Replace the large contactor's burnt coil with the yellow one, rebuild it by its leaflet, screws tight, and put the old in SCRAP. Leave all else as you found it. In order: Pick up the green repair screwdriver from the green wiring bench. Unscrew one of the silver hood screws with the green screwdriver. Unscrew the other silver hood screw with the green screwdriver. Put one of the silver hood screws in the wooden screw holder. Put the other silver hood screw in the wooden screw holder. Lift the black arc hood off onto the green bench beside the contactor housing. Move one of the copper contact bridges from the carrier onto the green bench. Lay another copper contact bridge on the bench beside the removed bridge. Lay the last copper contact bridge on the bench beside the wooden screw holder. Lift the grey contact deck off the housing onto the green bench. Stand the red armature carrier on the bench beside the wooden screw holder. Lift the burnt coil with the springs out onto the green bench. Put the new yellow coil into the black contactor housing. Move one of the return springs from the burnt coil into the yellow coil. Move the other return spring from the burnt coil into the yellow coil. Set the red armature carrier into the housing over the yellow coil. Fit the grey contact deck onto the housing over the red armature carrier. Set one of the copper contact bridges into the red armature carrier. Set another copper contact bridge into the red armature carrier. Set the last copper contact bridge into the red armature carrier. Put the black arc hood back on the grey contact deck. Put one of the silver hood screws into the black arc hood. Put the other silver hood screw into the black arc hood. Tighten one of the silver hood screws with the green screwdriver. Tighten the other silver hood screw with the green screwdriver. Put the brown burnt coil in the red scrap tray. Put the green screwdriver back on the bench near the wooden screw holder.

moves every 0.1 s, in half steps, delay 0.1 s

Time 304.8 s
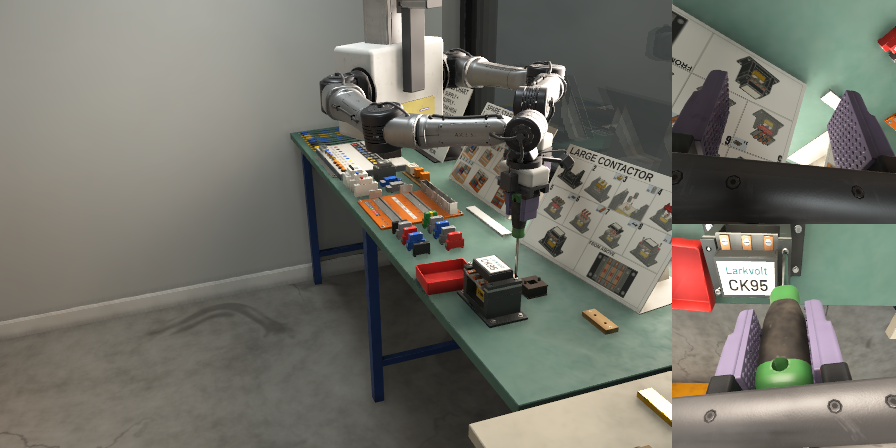C524 R583631537500600500519500402032e516590584 L601629588496600496430500571075e634588665

R500506500500528500500
hold
hold
R500498500
R499490502500492500500
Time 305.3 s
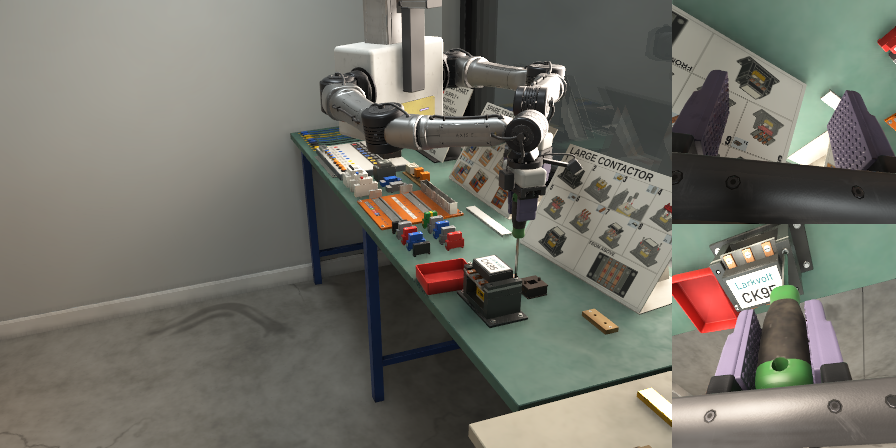C524 R583631537500600500514500401032e517590584 L601629588496600496430500571075e634588665

R498488504500450500500
R496494503500406500500
R496500503500384500500
R496500503500380500500e492494498
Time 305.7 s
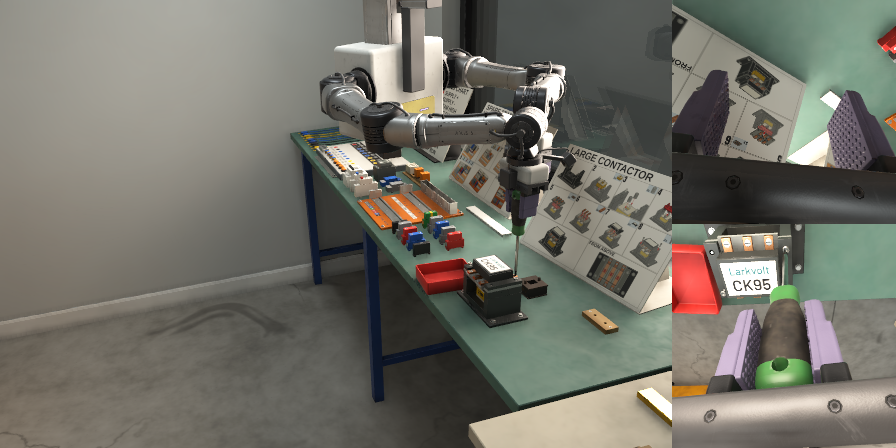C524 R583629538500600500566500425032e516590584 L600629588496600496430500571075e634588665

R495498502500380500500
R494498499500380500500
R496500500500380500500
R496500500500380500500e495494497
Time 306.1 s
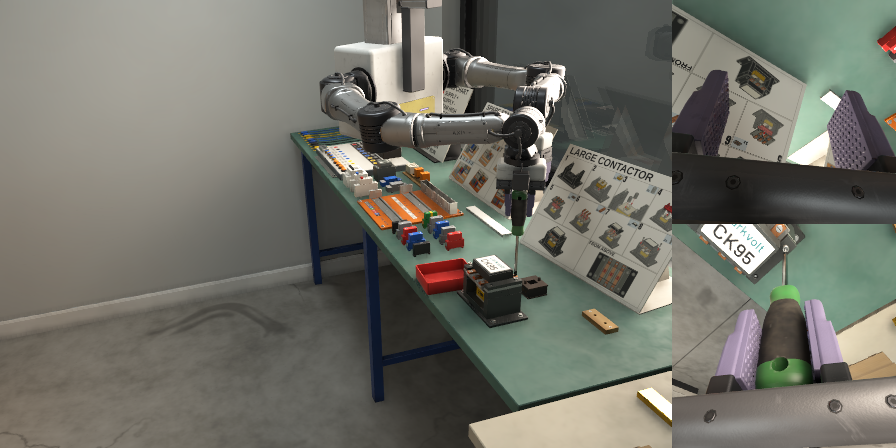C524 R582629538500600500600500494032e514590583 L600629588496600496430500571075e634588665

R496500498500380500500
R496498495500378500500
R497500494500380500500
R498500495500380500500e503494499
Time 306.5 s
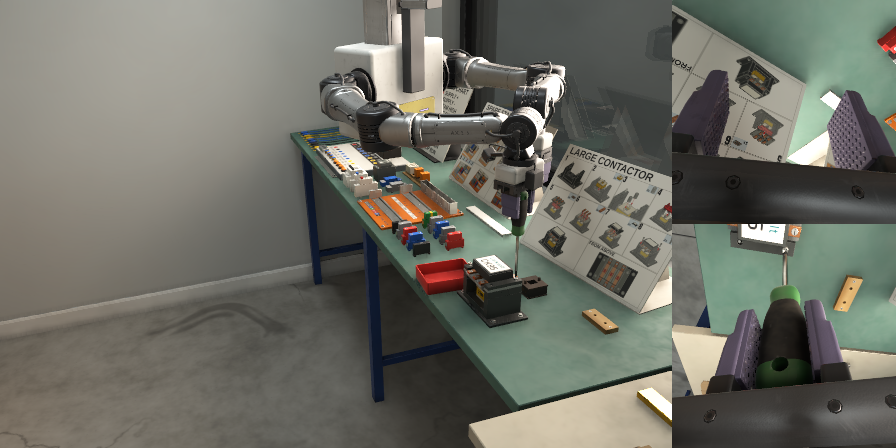C524 R581629537500600500559500581032e513589583 L600629588496600496430500571075e634588665

R500500496500378500500
R501498494498378499500
R503500495500380500500
R502500496499380502500e506494501
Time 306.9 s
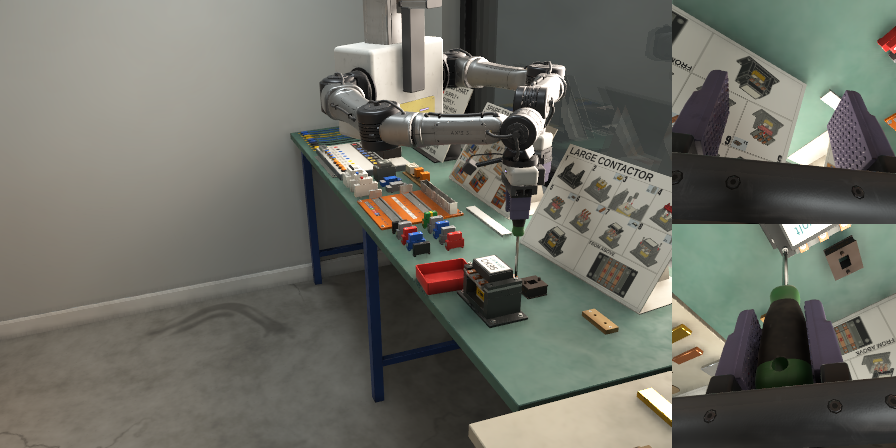C524 R581629536500600500484500599032e515589583 L600629588496600496430500571075e634588665

R504500497500380500500
R505498496500380500500
R505500498500380500500
R504500500498378499500
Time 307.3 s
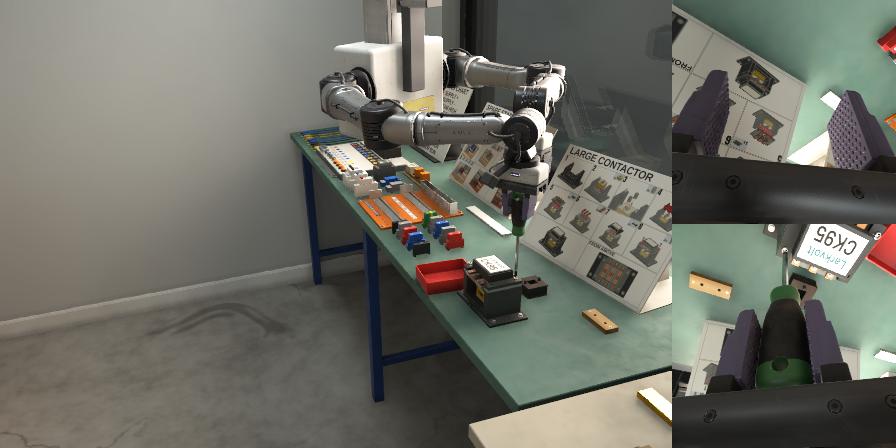C524 R582629535500600500413500549032e516588584 L600629588496600496430500571075e634588665

R504500500500378500500e503494499
R504500500500388500500
R504506500500430500500
R502516501500482500500
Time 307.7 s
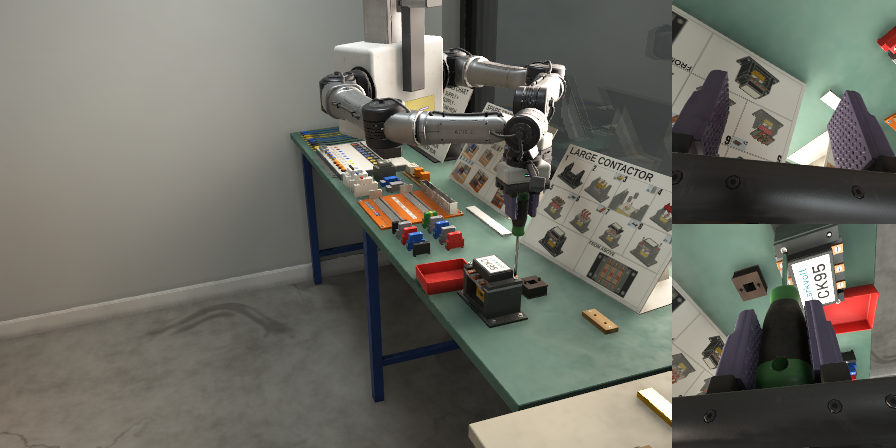C524 R583630536500600500406500466032e517588584 L601629588496600496430500571075e634588665

R498512499500544500500
R496508498500594500500
R494506499500618500500e492500498
R493506501500622500500
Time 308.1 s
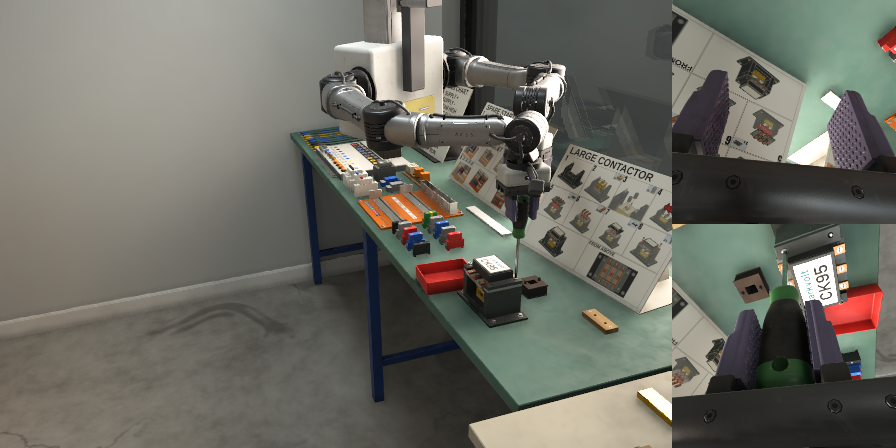C524 R582631535500600500400500509032e517589584 L600629588496600496430500571075e634588665

R495506502498622499500
R495506504498624499500
R495506504500624500500e490502497
R496506503500622500500
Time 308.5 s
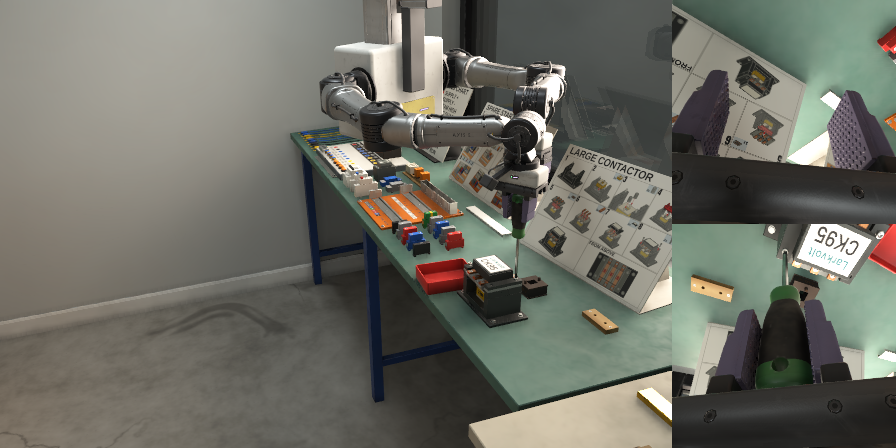C524 R581631536500600500445500584032e515589583 L600629588496600496430500571075e634588665

R498506504500622500500
R499506506498624499500e491504495
R499506506498622499500
R502506505498622499500
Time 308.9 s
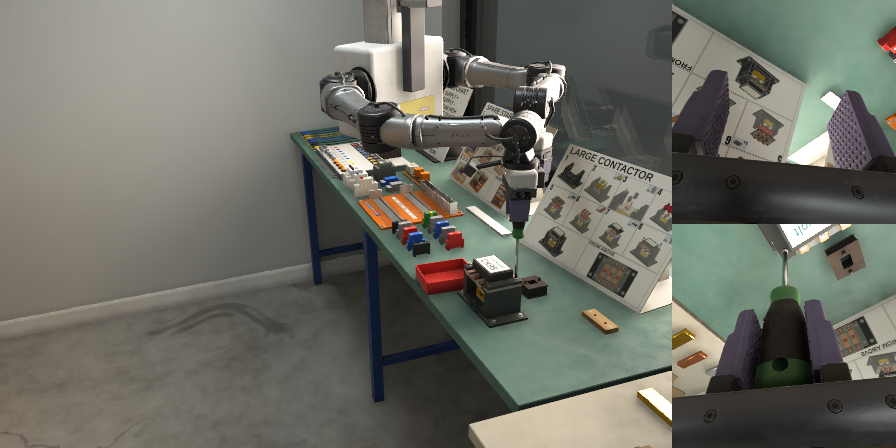C524 R581631537500600500542500591032e514590583 L600629588496600497430500571075e634589665

R503506504500624500500
R503506504500624500500e500504500
R504506502500622500500
R504506502500622500500
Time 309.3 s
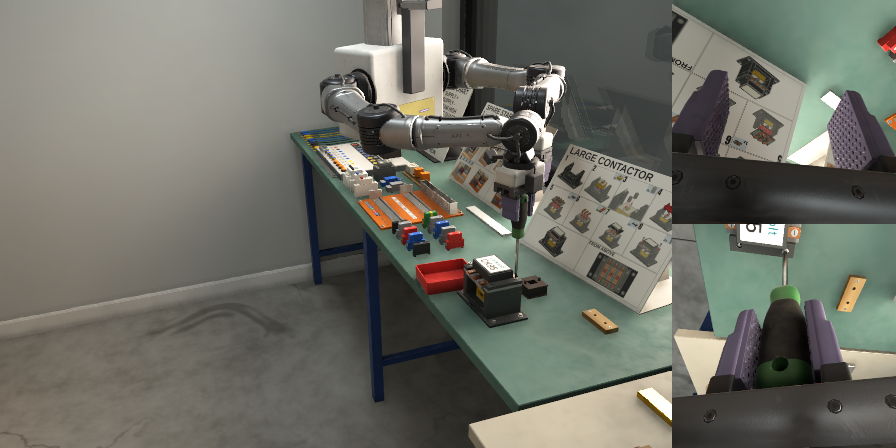C524 R582631538500600501597500524032e514590583 L600629588496600496430500571075e634588665

R504506500499622502500e505504503
R504506500497622501500
R504506500497622501500e504502502
R504506497500622500500
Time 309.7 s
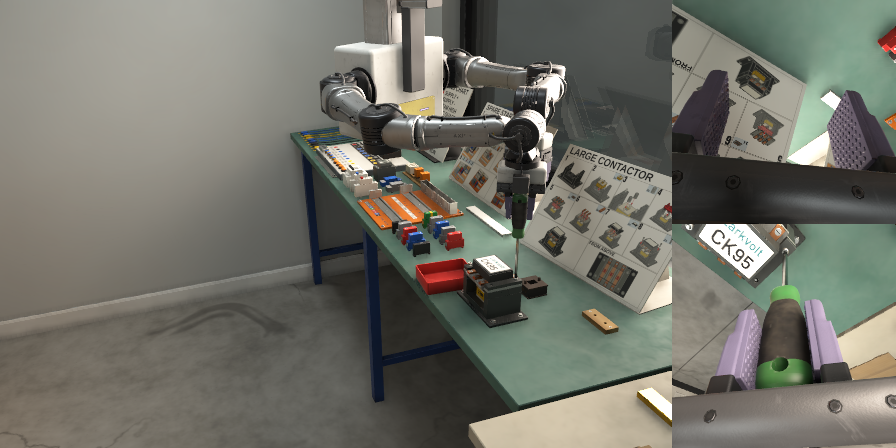C524 R583631538500600500586500448032e515591583 L601629588496600496430500571075e634588665

R502506496500622500500
R502506496500614500500e504504502
R501506498500572500500
R500506500500528500500
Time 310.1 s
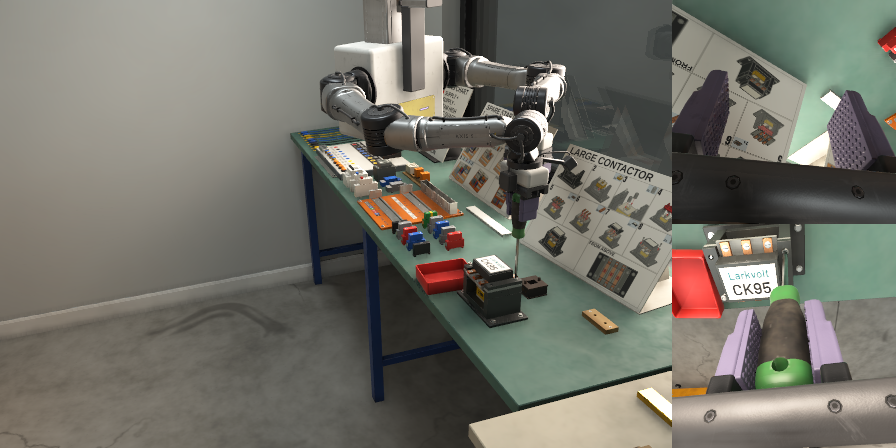C524 R583631537500600500517500401032e517591584 L600629588496600496430500571075e634588665

hold
hold
R500498500
R499490502500492500500
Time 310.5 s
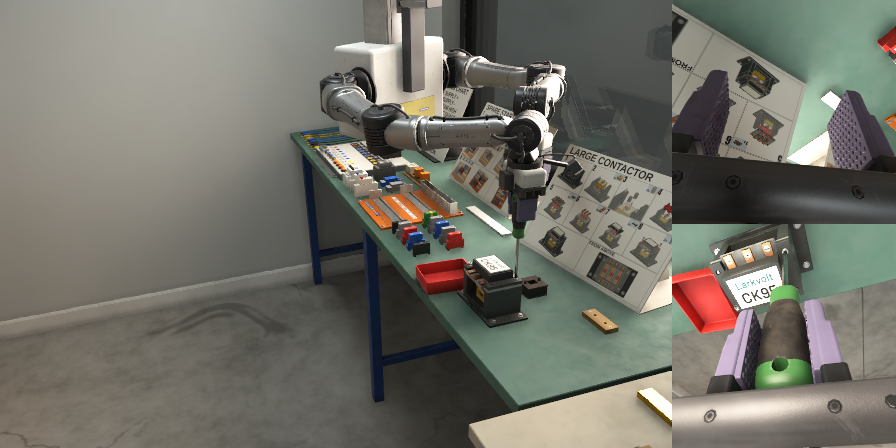C524 R583631537500600500515500401032e517591584 L601629588496600496430500571075e634588665

R498490504500450500500
R496494503500406500500e495494497
R496498503500384500500
R496498503500380500500
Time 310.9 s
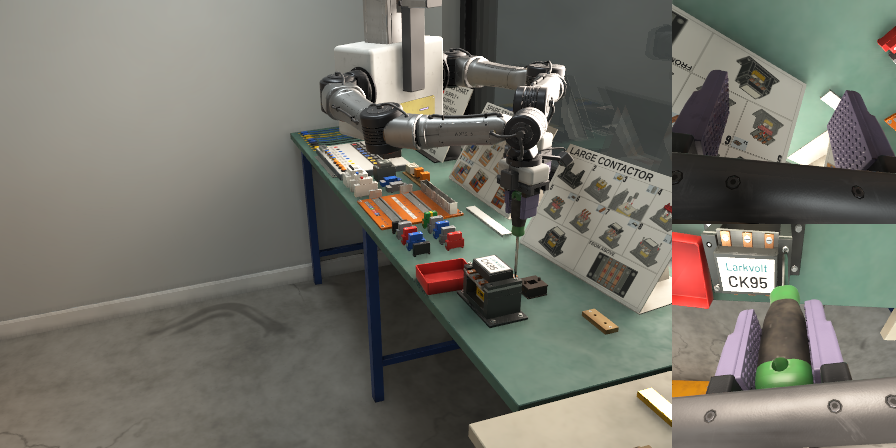C524 R583629538500600500574500433032e516590584 L600629588496600496430500571075e634588665

R495500502500380500500e493494496
R495500502500380500500
R494498499500380500500
R496500498500380500500
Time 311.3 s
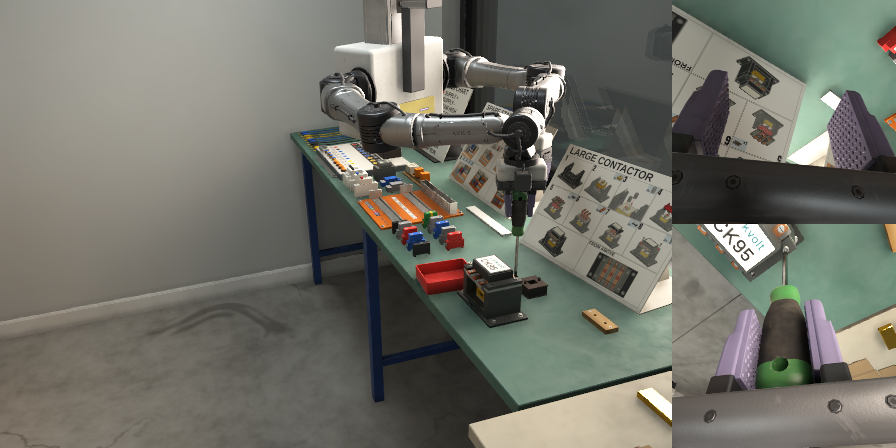C524 R582629538500600500599500516032e514590583 L600629588496600496430500571075e634588665

R496500498500380500500e496494498
R495500497499380502500
R496498495500378500500
R498500495500378500500
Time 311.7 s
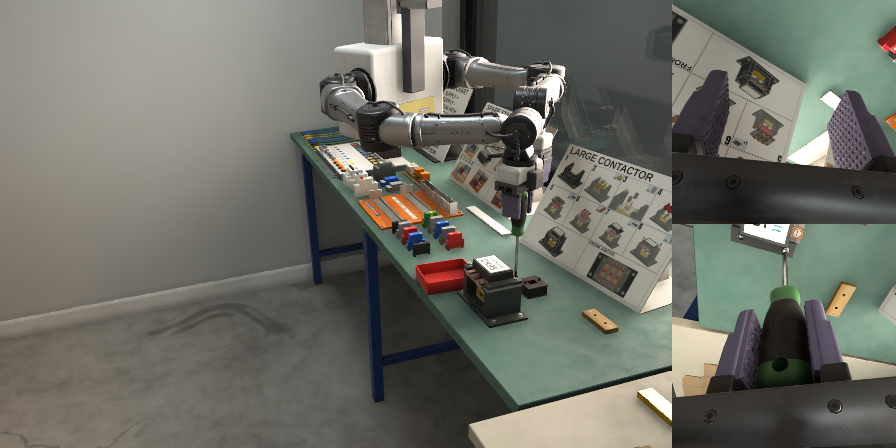C524 R581629537500600500558500581032e513589583 L600629588496600496430500571075e634588665

R501500494500380500500e504496502
R501500494500380500500
R501498494500380500500
R503500495500380500500
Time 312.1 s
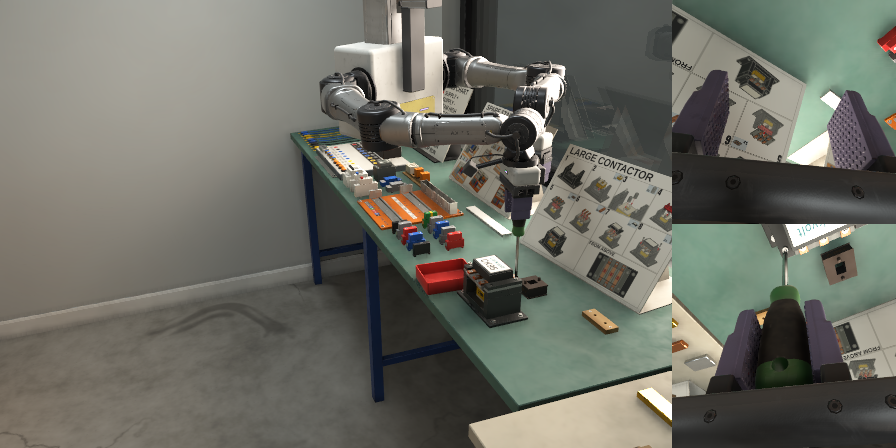C524 R581629536500600500463500593032e514589583 L600629588496600496430500571075e634588665

R504500497500378500500e506494501
R505500498500378500500
R505498498498380499500
R505498498498380499500
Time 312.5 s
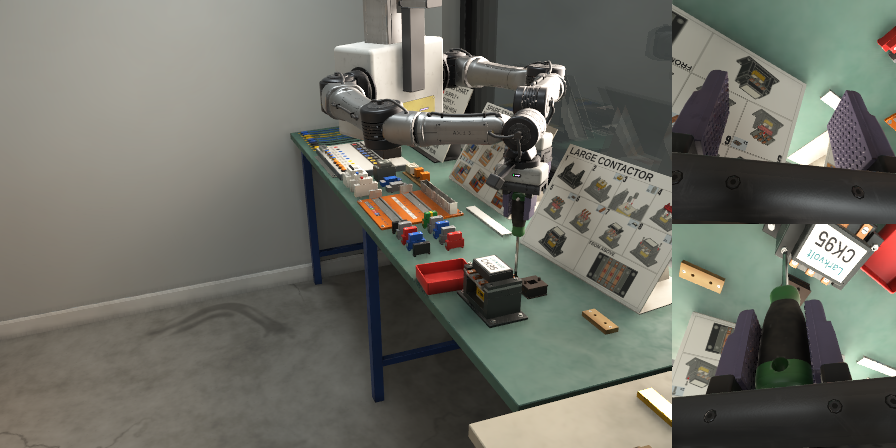C524 R582629536500600500404500528032e516588584 L601629588496600496430500571075e634588665

R504500500500380500500e504494500
R504502500500388500500
R503508499500428500500
R500516500500482500500
